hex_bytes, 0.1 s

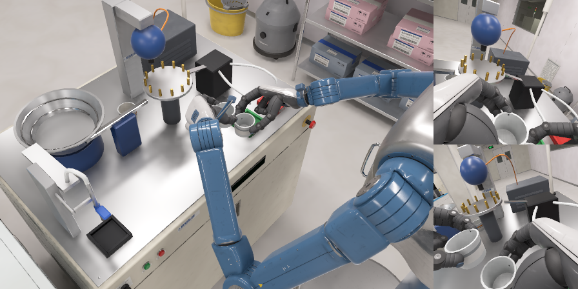R 103 998 961, -68 63 -38, -49 0 87, 62, tips 21 24 177, 33 109 178, 9 106 178, -14 61 80, -31 59 72. L 20 932 936, 53 64 55, 72 0 -69, 61, tips 21 -25 177, 33 -107 178, 9 -108 178, -14 -61 80, -31 -59 72. Camera 1134, 0 76 65, 100 0 0

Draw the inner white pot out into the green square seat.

76281471180B8027F0A748008008008008008008008008008008008008008008007ED80C8AB84B8007BCA8E800800800800800800800800800800800800800800800
